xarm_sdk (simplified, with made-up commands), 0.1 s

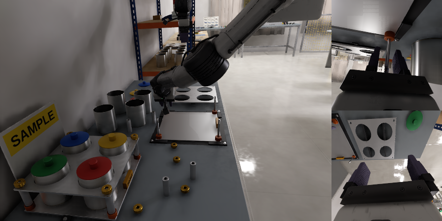R 331 -338 325, 0 0 -100, 0 -100 0, 94. L 442 -66 63, -9 -61 -79, 99 -14 0, 34. Base. Camera 421 908 471, 3 -91 -42, -100 0 -5
right.set_servo_cartesian([330.8, -337.9, 325.1, 180.0, 0.0, 0.0])
right.set_gripper_position(850)
left.set_servo_cartesian([442.1, -66.4, 62.7, -179.8, 37.9, 81.8])
left.set_gripper_position(306)
base.move(0.0, 0.0, 0.0)

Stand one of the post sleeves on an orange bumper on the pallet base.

right.set_servo_cartesian([330.9, -337.8, 325.1, 180.0, 0.0, 0.0])
left.set_servo_cartesian([443.0, -65.3, 116.0, -179.7, 38.0, 81.8])
